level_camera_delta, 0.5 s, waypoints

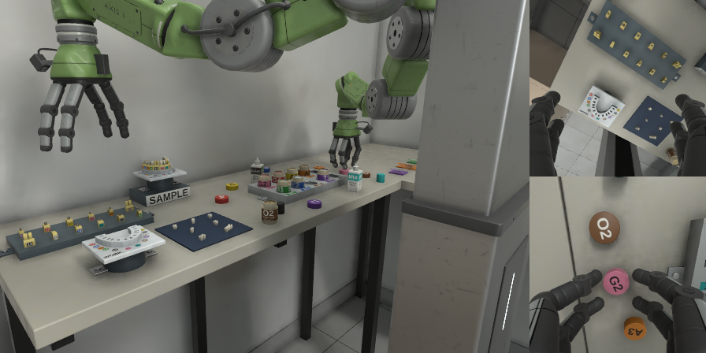R 272 267 1197, 0 100 0, -71 0 -71, 33, tips 18 -25 147, 18 25 147, -18 25 146, -18 -25 147. L -301 96 623, 1 100 0, 23 0 97, 126, tips 18 74 147, 18 -74 147, -18 -74 147, -18 74 147. Base. Camera 304, 0 26 97, 100 -1 0

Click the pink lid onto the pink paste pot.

R500521501500500501484t500505499i500493499m500494499r500507499 L500500500500500500500 B499500500
